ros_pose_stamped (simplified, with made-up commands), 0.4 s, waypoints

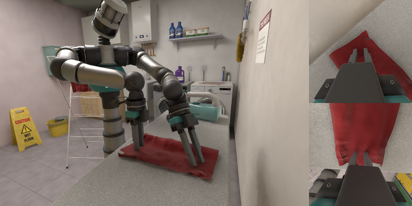R 477 11 893, 1 1 -100, 62 -78 0, 20. L 647 130 895, 53 3 -85, 5 -100 0, 20. Camera 959 -147 1174, -88 41 -24, 43 90 -3
right_pose: {position: {x: 0.4768, y: 0.0107, z: 0.8928}, orientation: {x: -0.944, y: -0.329, z: -0.005, w: 0.003}}
right_gripper: {position: 0.0202}
left_pose: {position: {x: 0.6474, y: 0.1304, z: 0.8953}, orientation: {x: -0.961, y: -0.022, z: -0.275, w: 0.008}}
left_gripper: {position: 0.0196}

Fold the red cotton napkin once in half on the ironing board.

right_pose: {position: {x: 0.4658, y: 0.0200, z: 0.8897}, orientation: {x: -0.944, y: -0.329, z: -0.002, w: 0.005}}
left_pose: {position: {x: 0.6412, y: 0.1341, z: 0.8923}, orientation: {x: -0.961, y: -0.022, z: -0.275, w: 0.010}}
